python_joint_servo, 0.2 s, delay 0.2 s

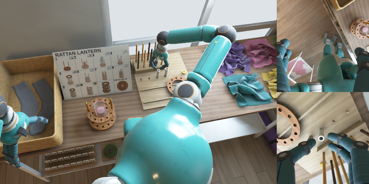R joints 87 111 -98 116 98 -62 2, 328 -481 140, 1 0 -100, 95 31 1, 23, tips 0 -23 145, 12 17 146, -12 17 146. L joints 129 87 -70 107 -50 115 -15, 327 273 496, 0 -1 -100, 27 -96 1, 126, tips 0 75 145, 12 -74 147, -12 -74 147. Torso joints 469. Base. Camera -57 245 1162, 30 -42 -85, -78 -63 4
right.servo_j([1.510, 1.937, -1.703, 2.027, 1.704, -1.090, 0.041])
right.gripper.move(0.023)
right.move_thumb(0.000, -0.023, 0.145)
right.move_index(0.012, 0.017, 0.146)
right.move_middle(-0.012, 0.017, 0.146)
left.servo_j([2.251, 1.523, -1.220, 1.873, -0.881, 2.009, -0.267])
left.gripper.move(0.126)
left.move_thumb(0.000, 0.075, 0.145)
left.move_index(0.012, -0.074, 0.147)
left.move_middle(-0.012, -0.074, 0.147)
torso.move(0.469)
base.move(0.000, 0.000, 0.000)

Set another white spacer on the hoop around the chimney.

right.servo_j([1.471, 1.926, -1.727, 1.982, 1.699, -1.043, -0.013])
right.gripper.move(0.024)
right.move_thumb(0.000, -0.022, 0.145)
right.move_index(0.012, 0.019, 0.146)
right.move_middle(-0.012, 0.020, 0.147)
left.servo_j([2.252, 1.523, -1.220, 1.873, -0.881, 2.010, -0.266])
